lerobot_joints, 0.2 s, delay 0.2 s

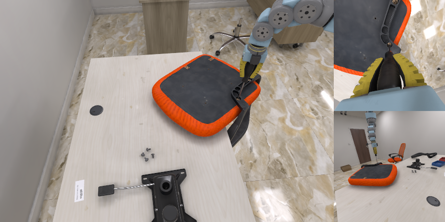R joints 17 23 -8 6 -6 -32 -105, 795 -67 244, 0 0 -100, -98 -21 0, 17. Torso joints 428. Base. Camera 839 695 854, 26 -57 -78, -92 -39 -2
{"j1.pos": 16.9, "j2.pos": 22.9, "j3.pos": -7.8, "j4.pos": 6.4, "j5.pos": -5.7, "j6.pos": -31.7, "j7.pos": -104.7, "grip.pos": 19, "t1.pos": 427.7, "forward.pos": 0.0, "left.pos": 0.0, "turn_left.pos": 0.0}

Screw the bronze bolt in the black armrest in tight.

{"j1.pos": 16.8, "j2.pos": 22.7, "j3.pos": -7.8, "j4.pos": 6.5, "j5.pos": -6.0, "j6.pos": -31.6, "j7.pos": -104.6, "grip.pos": 5, "t1.pos": 427.7, "forward.pos": 0.1, "left.pos": 0.0, "turn_left.pos": 0.0}
